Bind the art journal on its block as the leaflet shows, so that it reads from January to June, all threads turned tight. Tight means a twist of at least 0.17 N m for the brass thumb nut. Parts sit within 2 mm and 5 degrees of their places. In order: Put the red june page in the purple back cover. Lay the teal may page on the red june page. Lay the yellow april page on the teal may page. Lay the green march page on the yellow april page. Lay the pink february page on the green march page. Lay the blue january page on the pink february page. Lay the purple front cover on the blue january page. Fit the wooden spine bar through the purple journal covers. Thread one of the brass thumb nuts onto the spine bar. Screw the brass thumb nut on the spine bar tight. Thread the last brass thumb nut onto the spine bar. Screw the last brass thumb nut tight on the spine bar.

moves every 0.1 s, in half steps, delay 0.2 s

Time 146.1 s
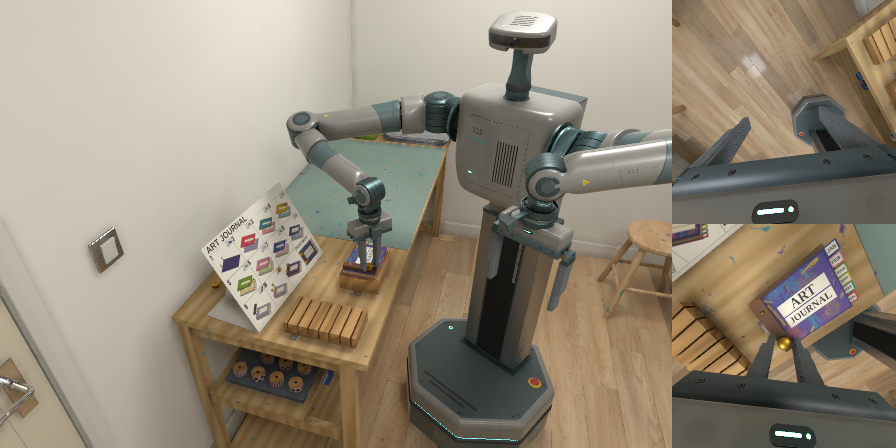C533 R513730546500600500585501553033e466641613 L586668443500600500435500576128e668581429

R502500502502362500500
R500498500500360500500e499466484
R500498502500360500500
R500498502500360500500
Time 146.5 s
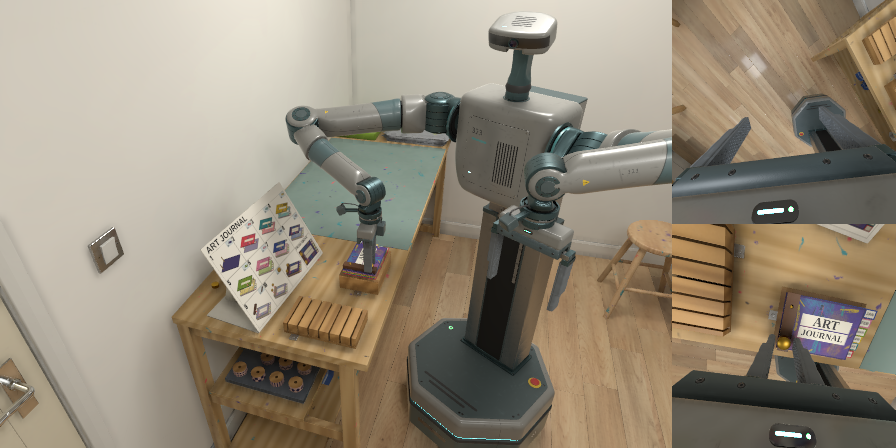C533 R513730546500600500519500598033e466636610 L586668443500600500435500576128e668582429

R502500502500360500500e501472484
R502498500500360500500
R500498502500360502500e502466482
R502498502500360502500
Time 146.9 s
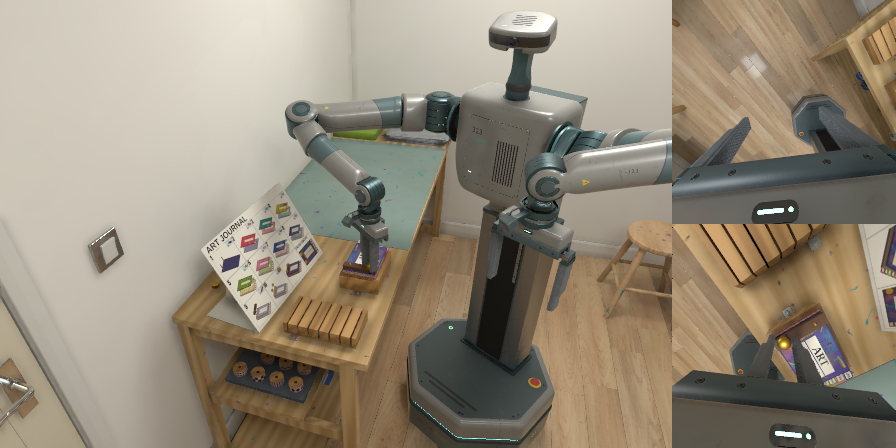C533 R513730546500600500441500580033e466631609 L586668443500600500435500576128e668581429

R500498502502360502500
R502500502502360500500e504468476
R500498502502368500500
R502498502500406500500
